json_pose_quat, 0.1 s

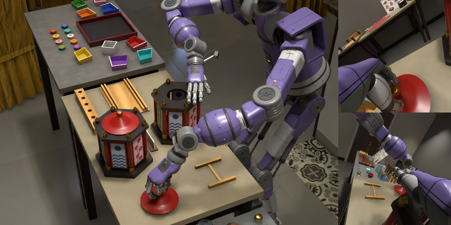R 389 75 126, 8 38 -92, 50 78 37, 29, tips 55 104 75, 26 143 97, 4 153 102, -17 144 98. L 680 350 17, 0 0 -100, -98 -17 0, 37, tips 15 -21 124, 23 -73 125, 6 -73 125, -10 -40 67. Base. Camera 1097 1449 1270, -30 -73 -61, -92 40 -2
{"right": {"position": [0.389, 0.075, 0.126], "rotation": [0.015, -0.264, -0.944, -0.198], "gripper": 0.029, "thumb": [0.055, 0.104, 0.075], "index": [0.026, 0.143, 0.097], "middle": [0.004, 0.153, 0.102], "ring": [-0.017, 0.144, 0.098]}, "left": {"position": [0.680, 0.350, 0.017], "rotation": [0.001, -0.766, 0.642, 0.000], "gripper": 0.037, "thumb": [0.015, -0.021, 0.124], "index": [0.023, -0.073, 0.125], "middle": [0.006, -0.073, 0.125], "ring": [-0.010, -0.040, 0.067]}, "base": [0.000, 0.000, 0.000]}

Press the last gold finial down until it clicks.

{"right": {"position": [0.384, 0.101, 0.099], "rotation": [0.016, -0.270, -0.940, -0.208]}, "left": {"middle": [0.006, -0.072, 0.125], "ring": [-0.011, -0.040, 0.066]}}
